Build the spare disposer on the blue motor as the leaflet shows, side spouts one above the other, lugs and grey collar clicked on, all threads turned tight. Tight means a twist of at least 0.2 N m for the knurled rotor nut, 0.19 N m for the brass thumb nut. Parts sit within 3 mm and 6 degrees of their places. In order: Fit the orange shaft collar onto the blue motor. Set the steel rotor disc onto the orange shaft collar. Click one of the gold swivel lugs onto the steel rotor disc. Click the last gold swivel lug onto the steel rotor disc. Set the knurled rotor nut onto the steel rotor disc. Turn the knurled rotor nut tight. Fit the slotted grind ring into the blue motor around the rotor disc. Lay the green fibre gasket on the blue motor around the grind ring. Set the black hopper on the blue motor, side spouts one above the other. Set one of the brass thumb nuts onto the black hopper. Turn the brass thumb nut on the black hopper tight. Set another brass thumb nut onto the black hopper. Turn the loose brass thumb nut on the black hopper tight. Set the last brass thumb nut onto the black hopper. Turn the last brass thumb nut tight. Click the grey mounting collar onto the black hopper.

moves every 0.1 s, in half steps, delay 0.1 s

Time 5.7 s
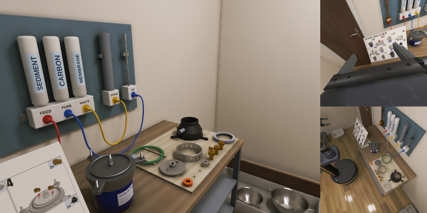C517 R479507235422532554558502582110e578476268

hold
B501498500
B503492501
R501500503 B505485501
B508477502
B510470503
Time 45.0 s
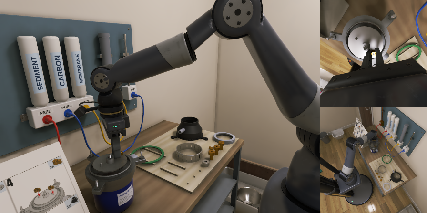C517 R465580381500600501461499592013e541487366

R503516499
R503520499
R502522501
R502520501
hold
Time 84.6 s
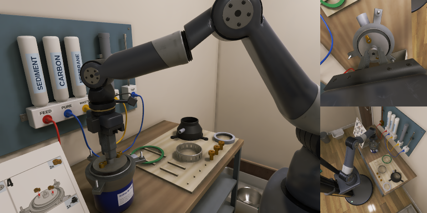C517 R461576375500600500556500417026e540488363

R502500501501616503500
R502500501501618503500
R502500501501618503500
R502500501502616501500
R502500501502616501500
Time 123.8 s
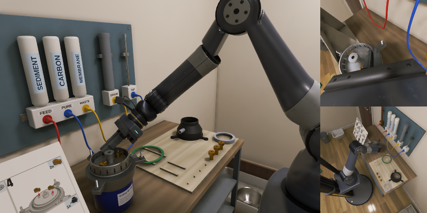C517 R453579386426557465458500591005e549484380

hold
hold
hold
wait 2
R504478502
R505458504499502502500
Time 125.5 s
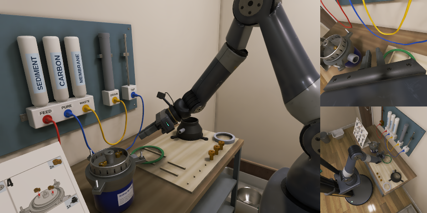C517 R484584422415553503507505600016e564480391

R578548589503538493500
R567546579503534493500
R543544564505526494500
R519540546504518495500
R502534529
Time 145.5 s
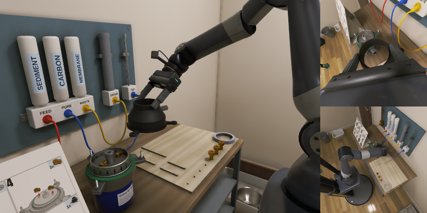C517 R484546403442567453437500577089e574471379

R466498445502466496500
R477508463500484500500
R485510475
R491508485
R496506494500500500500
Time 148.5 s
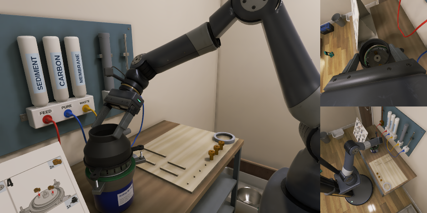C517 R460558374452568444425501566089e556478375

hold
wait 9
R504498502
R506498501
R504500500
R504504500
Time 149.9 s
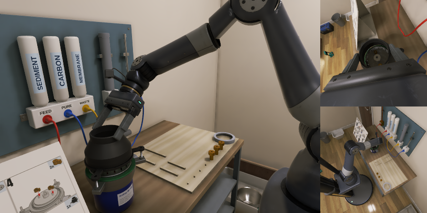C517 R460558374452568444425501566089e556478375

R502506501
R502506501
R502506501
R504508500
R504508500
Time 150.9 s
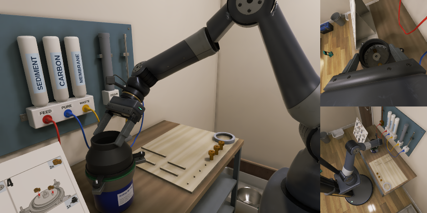C517 R460564374452568444425501566089e554480376

R503506499
hold
R502500501500500500500
hold
hold
R502498501
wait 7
R503498499500500500513
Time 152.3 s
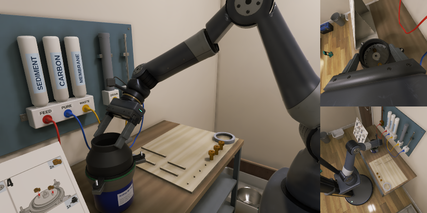C517 R460565374452568444425501566089e553480376

hold
hold
hold
R502494501
R504480502
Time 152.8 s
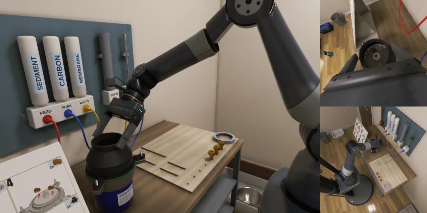C517 R460564374452568444425501566102e553480376

R506466505
R516456514
R524456524
R528466530
R526480530
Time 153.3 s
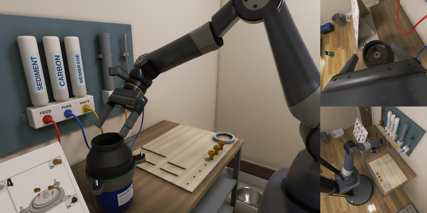C517 R464555378452568444425501566102e559477376

R521490521
R515492516
R509494509
R506496505
hold
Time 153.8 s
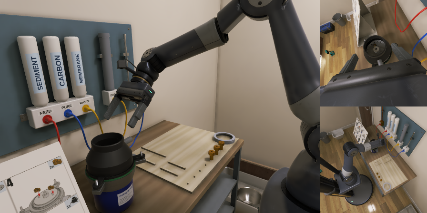C517 R468553383452568444425501566102e561476377

hold
hold
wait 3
R516498507502496501460
R535500516505488502460
R556516526514476504460
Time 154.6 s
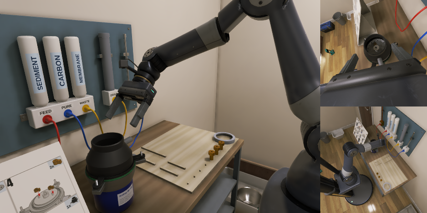C517 R471553384454568444422499563092e563475378

R575536534522464506460
R585546539529452509460
R586546542532444512460
R581544539534438513500
R574540536535438516500
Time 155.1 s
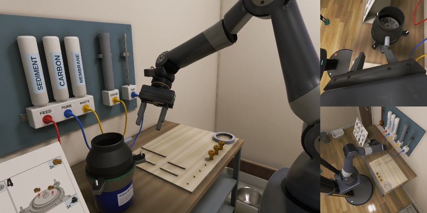C517 R493564394472580446404479518047e566475381

R566534533535438516500
R562532533533436515500
R558532531531436514500
R557532530529436513500
R557530530528436511500
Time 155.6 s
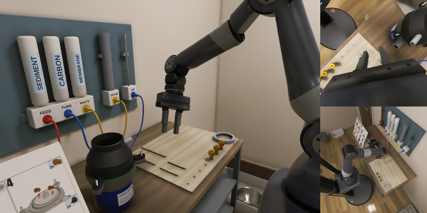C517 R509574403488591461417469454034e570473380

R558530533528434511500
R559532534528434511500
R563534535527434508500
R568534540526434505500
R573538542527434504500
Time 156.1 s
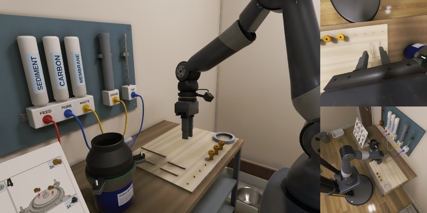C517 R526584413498598482464482408034e574471379

R579542545523440502500
R579546545520446500500
R565546536517458501500
R546542525512472503500
R528536515506484501500
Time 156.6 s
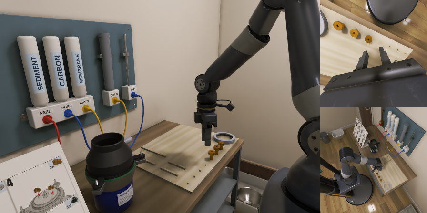C517 R544596423500600499508499400034e578471382

R515530507
R505520502
R502510501
R500504500
hold
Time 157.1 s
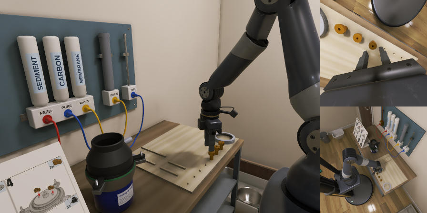C517 R546601424500600500510500401034e576473386

hold
hold
hold
hold
R501500498
hold
R500500500
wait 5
R511512501
R517524501501500503500
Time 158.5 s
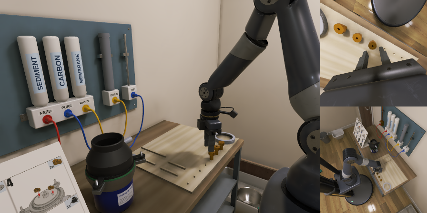C517 R546601424500600500510500401034e576473386

R514526502
R509522500
R504514500
R503508499
hold
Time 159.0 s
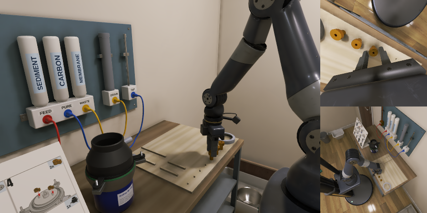C517 R549607424499600500510500401034e574475390

hold
hold
R500498500500500500466
hold
hold
hold
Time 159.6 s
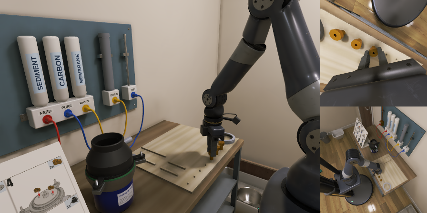C517 R549607424499600500510500401024e574475390

hold
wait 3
R502480501
R498456499500496500500
R488432492502480501500
R476420485504460502500
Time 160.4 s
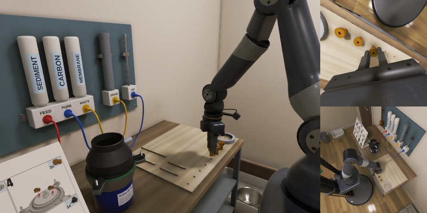C517 R548598423499600501517501401024e578472383

R458430472502442501500
R444448459500432500500
R439462456498426499500
R443470461496426498500
R446474464498428499500
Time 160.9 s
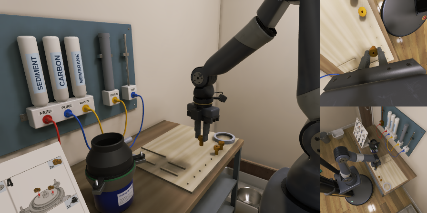C517 R533585414499600500572501431024e580468373

R450476466498430499500
R451476467498428499500
R451476467496428498500
R451476467497428497500
R451476467499428497500
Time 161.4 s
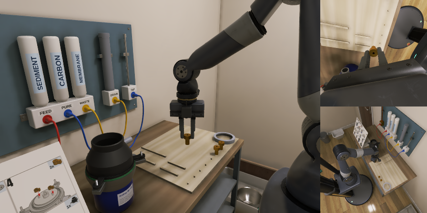C517 R519578405502600498600498493024e576469370

R451476467498428499500
R450474464498428499500
R445472462498428499500
R440470459497428501500
R430466455498428504500
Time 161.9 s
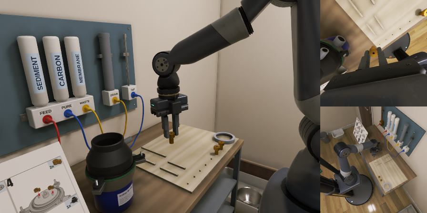C517 R504571394504600499581498558024e570470367

R423464452501432507500
R432472456500448504500
R448484465498464504500
R465502475499480502500
R481512485
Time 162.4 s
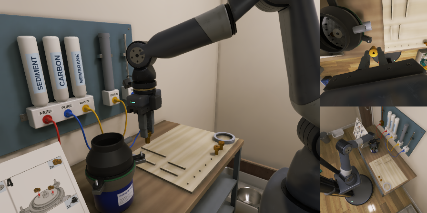C517 R487566384501600500549500587024e562473364

R492514494
R500510500
hold
hold
hold
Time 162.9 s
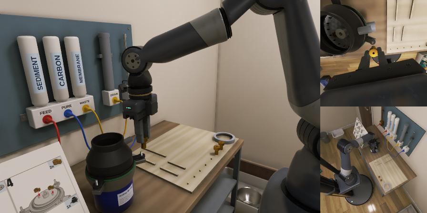C517 R486568383500600500549500587024e560474365

hold
hold
R504498502
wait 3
R502498501
hold
hold
R499498502
R497500503
R494502504
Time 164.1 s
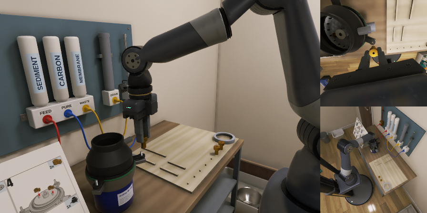C517 R485568383500600500549500587024e560474365

R493502506
R494502504499500502500
R497504503
R498506504
R499508502
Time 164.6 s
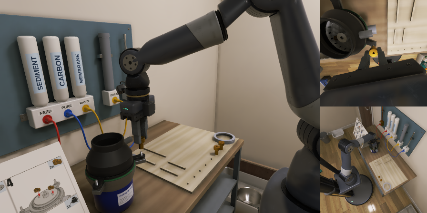C517 R484570384500600500549500587024e558475365

R500508500
R503508499
R503508499
R502508501
R502508501
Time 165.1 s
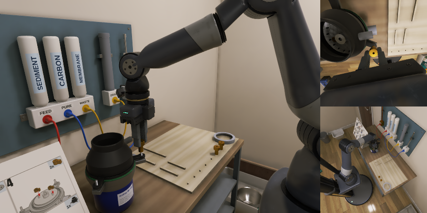C517 R483573384500600500549500587024e557476366

R502510501
R502510501
R502508501
R502498501
hold
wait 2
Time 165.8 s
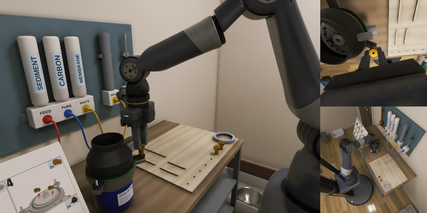C517 R483574384500600500549500587024e556476366

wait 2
R502500501500550500500
R502500501500600500500
R502500501499616502500
R502500501499616502500
R502500501499616502500
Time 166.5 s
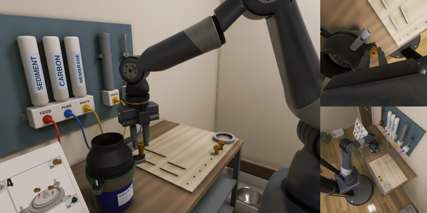C517 R483575384500600500597500525024e556476366

R502500501501618503500
R502500501501618503500
R502500501499614502500
R502500501499586502500
R502500501499554502500
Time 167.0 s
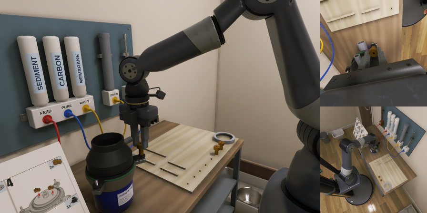C517 R483575384500600500573500432024e556476366

R503500499499542502500
R503500499502540501500
R503500499500538500500
R503500499499544502500
R502500501501572503500
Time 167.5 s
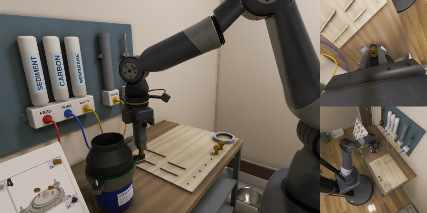C517 R483575384500600500540500409024e556476366

R502500501500600500500
R502500501500614500500
R503500499501616503500
R503500499499618502500
R503500499499618502500
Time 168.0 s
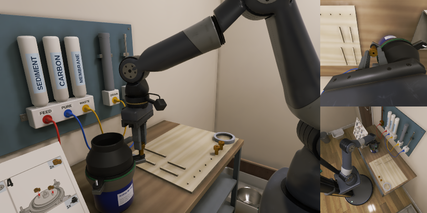C517 R483575384500600500442500419024e556476366

R503500499500618500500
R503500499499618502500
R503500499499616502500
R503500499499616502500
R503500499499618502500
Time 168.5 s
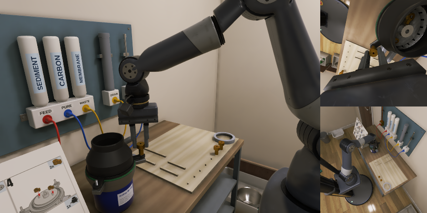C517 R483575384500600500401500515024e556476366

R503500499499620502500
R503500499499618502500
R502500501501618503500
R502500501501618503500
R502500501501610503500
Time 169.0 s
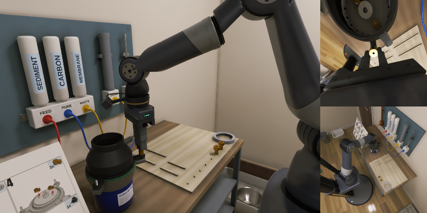C517 R483575384500600499471501596024e556476366

R502500501501568503500
R502500501502524501500
hold
hold
R502502501500450500510
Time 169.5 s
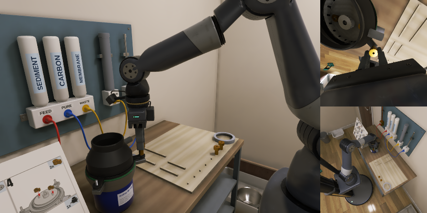C517 R483575384500600500501500600024e556476366

R500502500500400500500
R500500500502384501500
R502498501502384501500
R502498501501384498500
R502498501501382498500
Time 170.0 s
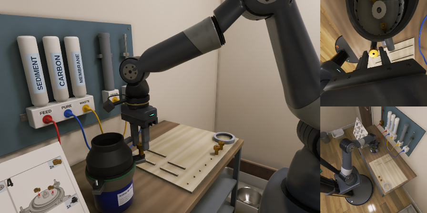C517 R483575384500600500415500553034e555477366

R502498501500382500500
R502498501500382500500
R502498501500384500500
R502498501501384498500
R504498502501382498500
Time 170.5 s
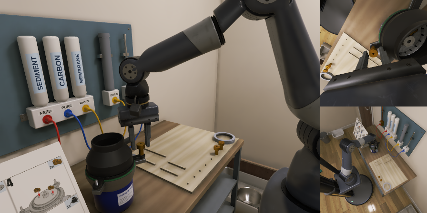C517 R483575384500600501415500447034e556476366

R503500499500382500500
R502500501500384500500
R502498501501382498500
R502498501501384498500
R502498501501382498500
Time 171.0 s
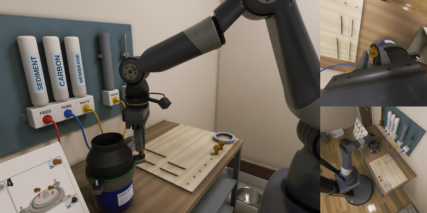C517 R483575384500600501510501401034e556476366

R502500501500382500500
R503500499500384500500
R503498499501382498500
R502498501501382498500
R502498501500382500500
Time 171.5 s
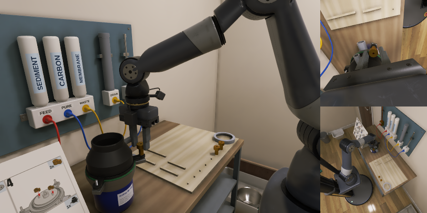C517 R483575384500600501594500465034e556476366

R502498501500382500500
R502498501501382498500
R502500501501384498500
R503500499500382500500
R504498500500390500500
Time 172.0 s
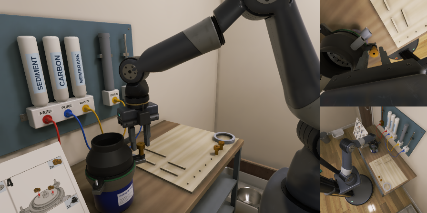C517 R483575384500600500572500569034e556476366

R504498502500434500500
R502498501500476500500
hold
hold
R502500501500550500466
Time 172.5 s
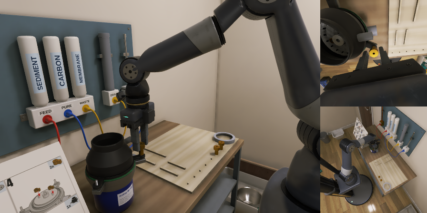C517 R483575384500600500549500587034e556476366

R502500501500600500500
R502498501499616502500
R502498501499616502500
R502498501499616502500
R502498501499618502500
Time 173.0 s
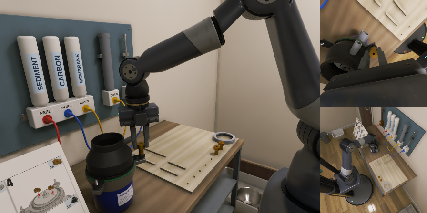C517 R483575384500600500600500503024e556476366

R502498501499616502500
R502498501501618503500
R502498501501616503500
R502498501501616503500
R502498501501618503500
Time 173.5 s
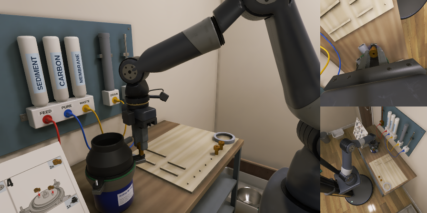C517 R483575384501600500548500412024e555477366

R502498501501618503500
R502498501501618503500
R502498501501618503500
R502498501502616501500
R502498501502618501500
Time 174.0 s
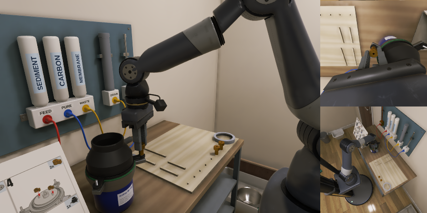C517 R483575384500600500442500419024e555477366

R502498501502616501500
R502498501502616501500
R502498501502618501500
R502498501502616501500
R502498501502616501500
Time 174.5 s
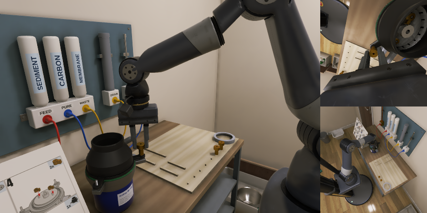C517 R483575384500600500401500515024e555477366

R502498501501618503500
R502498501501618503500
R502498501499618502500
R502498501501616503500
R502498501501610503500
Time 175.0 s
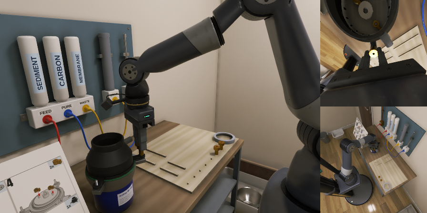C517 R483575384500600500470500596024e555477366

R502498501502568501500
hold
hold
R502498501500500500500
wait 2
R503498499500450500510
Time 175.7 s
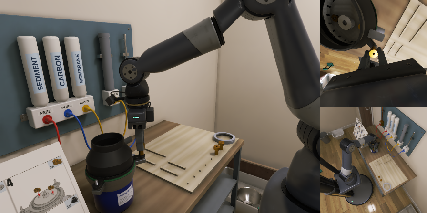C517 R483575384500600500500500600024e555477366

R503498499500402500500
R502500501500386500500
R502500501500382500500
R502498501500382500500
R503498499500384500500
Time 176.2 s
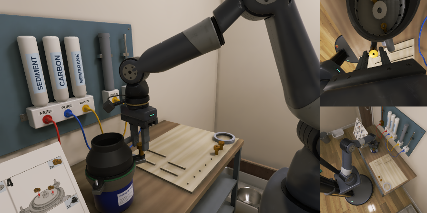C517 R483575384500600500420500561034e555477366

R502498501501384498500
R502500501501382498500
R502500501500382500500
R504498502500384500500
R504498502500384500500
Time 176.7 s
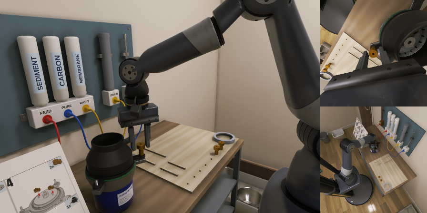C517 R483575384500600500416500446034e555477366

R502498501501384498500
R502498501501384498500
R503500499500384500500
R502500501500382500500
R502498501501384498500
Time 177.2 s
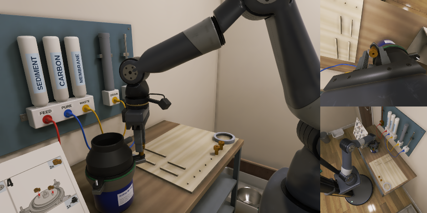C517 R483576384500600500499500400034e556476366

R502498501501382498500
R502498501500384500500
R502498501500384500500
R503498499501384498500
R503498499501382498500
